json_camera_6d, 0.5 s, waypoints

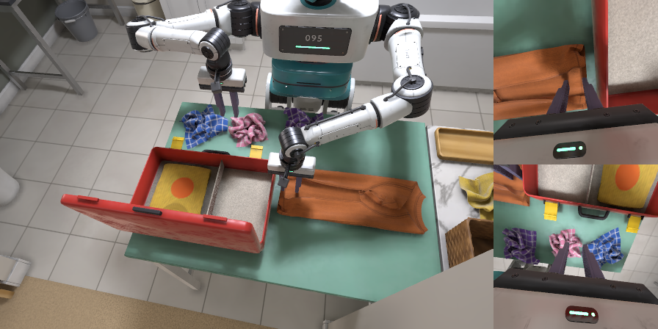R -55 -168 989, 9 50 86, -98 -12 17, 33. L 139 73 996, 9 50 86, -98 -12 17, 33. Base. Camera 932, -9 -50 -86
{"right": {"position": [-0.055, -0.168, 0.989], "rotation": [-0.187, 0.857, -0.481, -0.978, -0.116, 0.175], "gripper": 0.033}, "left": {"position": [0.139, 0.073, 0.996], "rotation": [-0.185, 0.860, -0.475, -0.978, -0.115, 0.172], "gripper": 0.033}, "base": [0.000, 0.000, 0.000]}

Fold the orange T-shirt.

{"right": {"position": [-0.055, -0.168, 0.989], "rotation": [-0.188, 0.857, -0.481, -0.978, -0.116, 0.175], "gripper": 0.033}, "left": {"position": [0.139, 0.079, 1.002], "rotation": [-0.194, 0.854, -0.482, -0.977, -0.122, 0.177], "gripper": 0.033}, "base": [0.000, 0.000, 0.000]}
